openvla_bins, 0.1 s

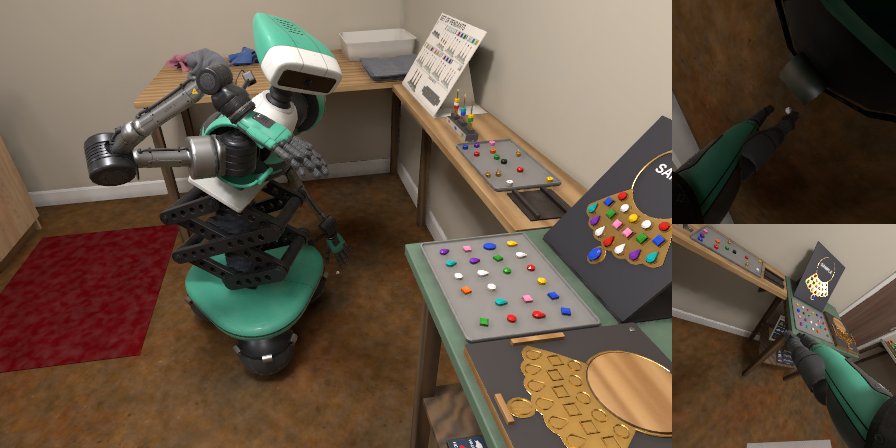R -119 -110 931, 4 83 56, 96 13 -27, 30, tips 55 104 74, 27 143 97, 5 153 102, -18 145 97, -40 123 85. L -35 110 2039, -29 12 95, -65 -76 -10, 49, tips 69 -87 87, 35 -146 93, 6 -157 97, -23 -148 93, -49 -124 82. Base. Camera 1334, -4 -84 -55

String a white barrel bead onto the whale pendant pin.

128 128 128 128 128 128 78 128 128 128 128 128 128 128 128 128 128 128 128 128 128 128 127 129 128 128 128 128 132 128 128 128 128 128 128 128 128 128 128 128 128 128 128 128 128 128 128
